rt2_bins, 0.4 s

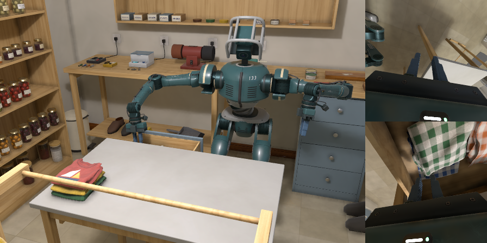R 439 -514 751, 20 16 -97, -1 99 16, 21. L 409 350 923, 26 -8 -96, 95 19 24, 29. Base. Camera 1990 285 1661, -86 -30 -41, -32 95 -2

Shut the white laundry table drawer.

0 120 143 162 111 132 128 199 128 128 128 128 128 128 188 128 128 128
